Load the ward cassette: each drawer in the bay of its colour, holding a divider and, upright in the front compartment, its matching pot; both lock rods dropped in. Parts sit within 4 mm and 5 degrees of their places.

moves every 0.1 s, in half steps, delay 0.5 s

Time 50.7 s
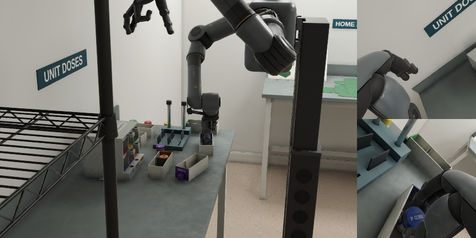C518 R529677733501600500504500600029t516522623i525568625m506567624r486543556e523574773 L479540591499600500598501480096t517513622i529394623m506393625r487460567e565555568

Rt501500500i500499500m500499500
Rt500499500i500501500m500501500
Rt500499500i500502500m500502500
Rt500498500i500503500m500503500
Rt500498500i500503500m500503500
Rm500503500
Rt500501500i500502500m500503500r500499502
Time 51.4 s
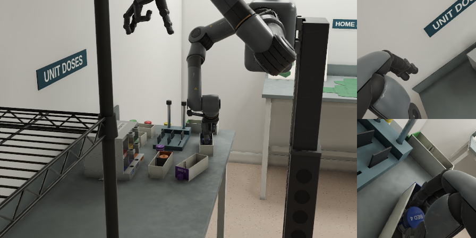C518 R529678733501600500504500600030t517521623i525568625m506567624r486543556e523575772 L479540591499600500598501480096t517513622i529394623m506393625r487460567e565555568

R500498500508500499500
R497496499523500499500
R498494494533500498500i500501500r500500502
R500492494537500498500r500499505
R501492496537500498500r500499505
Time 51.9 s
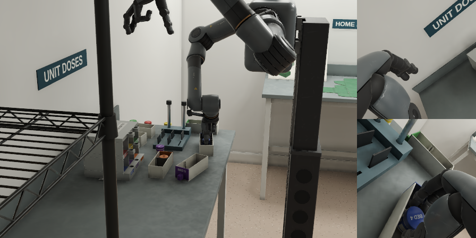C518 R529678733501600500504500600036t517518624i526572625m506571624r486543556e523575772 L479540591499600500598501480096t517513622i529394623m506393625r487460567e565555568

R499494498537500498500r500499505
R501494502535498499500r500500504
R501496504535498499500i500499500r500500503
R502498506527500500500
R501498508
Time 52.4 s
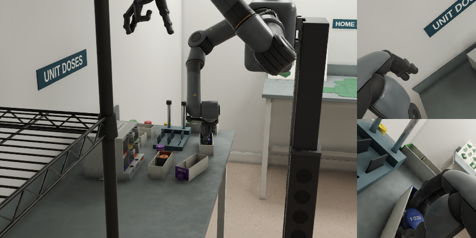C518 R529677733502598521504479598037t517520624i526574625m506573624r487541560e523579762 L479540591499600500598501480096t517513622i529394623m506393625r487460567e565555568

R502498514503500501500
R502498518
R501500515
hold
R501500502
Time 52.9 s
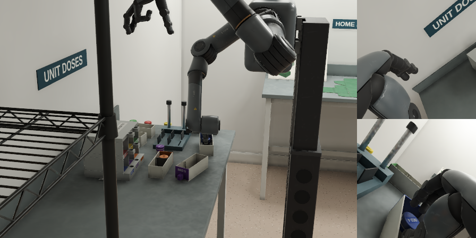C518 R529675734503586551503449586037t517520624i526573625m506573624r487541566e526586747 L479540591499600500598501480096t517513622i529394623m506393625r487460567e565555568

hold
hold
R499486496t500506500i499494499m500495500
R500472494t500510500i499494500
R499464496500498500500t500505500i499494500m500495500
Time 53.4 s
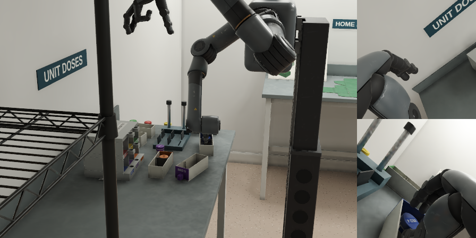C518 R529675738503586552503448586037t517520624i526573625m506573624r487541566e525585749 L479540591499600500598501480096t517513622i529394623m506393625r487460567e565555568

R497462499500496500500t500504500i500495500m500495500e480468504
R490470501496490499500t500503500m500495500e479464500
R480484502493482498500t500503499m500499499e482466504
R469492502491472499500t500501500m500498500
R461496502489468499500t500502500i500499500m500499500
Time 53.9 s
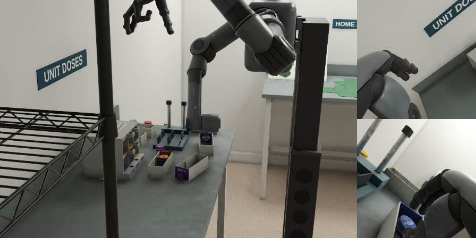C518 R529672737502586551503448586028t517524624i525569625m506569624r487541566e524584750 L479540591499600500598501480096t517513622i529394623m506393625r487460567e565555568

R457498503487466498500t500505499i500497499m500497500r500500498
R454500502486464496500t500501500i500499500m500500501r500499500
R454500502486464496500i500501500r500500501
R455498504488464495500
R455498504488464495500
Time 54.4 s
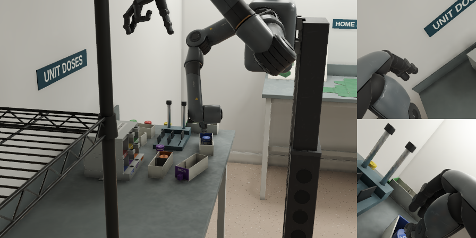C518 R525666737496588547491453588018t517530623i525564625m506565624r487541566e519575751 L479540591499600500598501480096t517513622i529394623m506393625r487460567e565555568

R453498505487466494500m500500499e493466530
R453498503487466494500e497472541
R453500503489464493500e497470537
R453500503489464491500
R454500502491464490500
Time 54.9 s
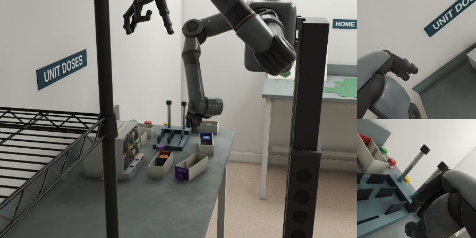C518 R514666737487593535464463586015t517531623i525563624m506564625r487540567e515564753 L479540591499600500598501480096t517513622i529394623m506393625r487460567e565555568

R454498502491464490500
R453498503491464490500
R453498503492464488500
R453500503494466487500
R453500503494466487500
